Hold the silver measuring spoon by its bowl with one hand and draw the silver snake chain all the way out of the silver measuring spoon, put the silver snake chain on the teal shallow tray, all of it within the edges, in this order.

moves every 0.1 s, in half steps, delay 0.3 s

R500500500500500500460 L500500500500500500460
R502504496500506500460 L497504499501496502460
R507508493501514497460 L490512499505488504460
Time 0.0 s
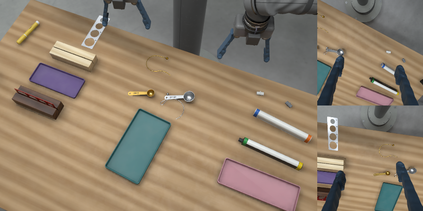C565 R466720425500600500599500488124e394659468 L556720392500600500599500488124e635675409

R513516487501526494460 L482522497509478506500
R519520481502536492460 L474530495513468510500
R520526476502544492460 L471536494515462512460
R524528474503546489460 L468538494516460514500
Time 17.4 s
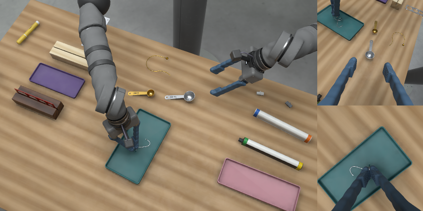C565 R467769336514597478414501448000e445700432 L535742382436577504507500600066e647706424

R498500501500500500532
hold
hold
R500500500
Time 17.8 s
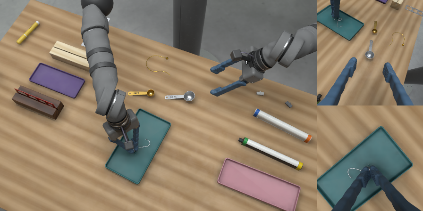C565 R467770335514596478414500448000e445700432 L536742382436577505507500600066e647706424

hold
hold
hold
R498484501
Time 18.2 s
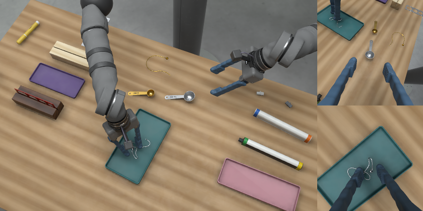C565 R467770336514597478414500448032e445700432 L536742382436577505507500600066e646706424

R496458505
R494426509
R492404514
R492402517
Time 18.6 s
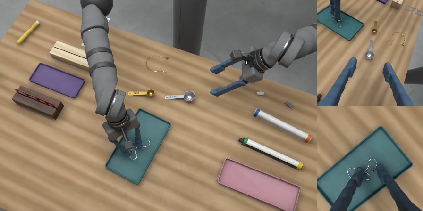C565 R467770336514597478414500448032e445700432 L536742382436577505507500600066e646706424

R493412516
R495438510
hold
R499488503
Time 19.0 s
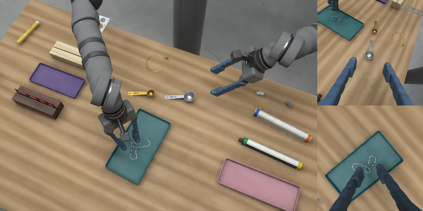C565 R466754338514596477414500448032e436692434 L536742382436577505507500600066e647706424

hold
hold
hold
hold
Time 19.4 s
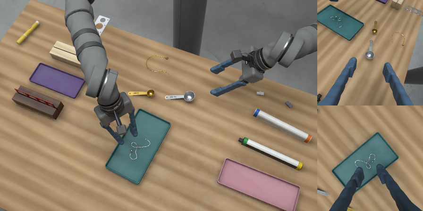C565 R465748339514596478414500448032e435689434 L536742382436577505507500600066e647706424

hold
hold
hold
hold
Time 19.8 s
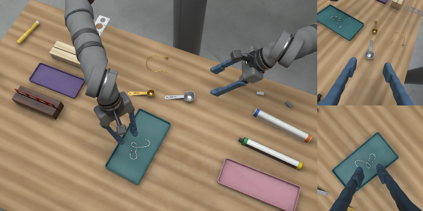C565 R465748339514596478414500448032e435689434 L536742382436577505507500600066e646706424

hold
hold
hold
hold
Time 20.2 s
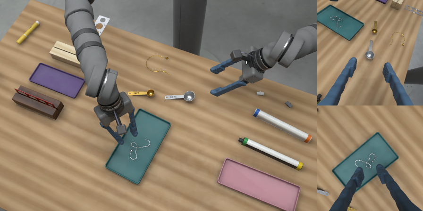C565 R465748339514596478414500448032e435689434 L536742382436577505507500600066e646706424

done
